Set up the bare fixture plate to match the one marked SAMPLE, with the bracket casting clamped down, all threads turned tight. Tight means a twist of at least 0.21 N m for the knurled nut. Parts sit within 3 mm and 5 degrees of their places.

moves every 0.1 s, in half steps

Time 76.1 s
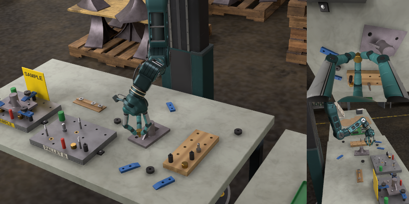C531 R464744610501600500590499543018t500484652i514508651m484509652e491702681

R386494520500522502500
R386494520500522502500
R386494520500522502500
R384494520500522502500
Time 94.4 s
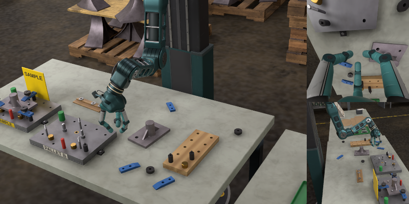C531 R449740609500600500592500539029t500477653i520512653m480512653e487701676

R605492456
R605494458
R603492456
R603494458
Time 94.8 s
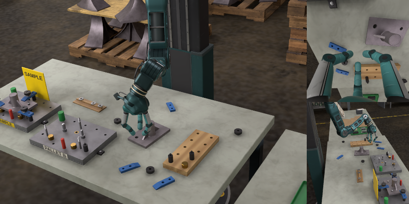C531 R471738600500600500592500539029t500477653i520512653m480512653e492700670

R603492458
R605492458
R605492458
R603494458
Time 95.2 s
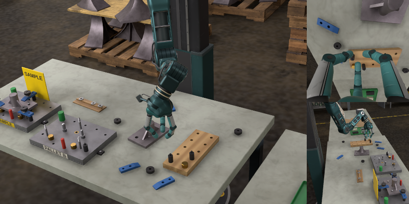C531 R492737591500600500592500539029t500477653i520512653m480512653e499697661

R601498459
R596504462
R577518468
R552528478
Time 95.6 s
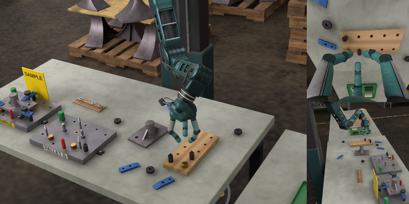C531 R511738583500600500592500539029t500477653i520512653m480512653e507691652

R526530490
R509524496
R498518500
R498512500
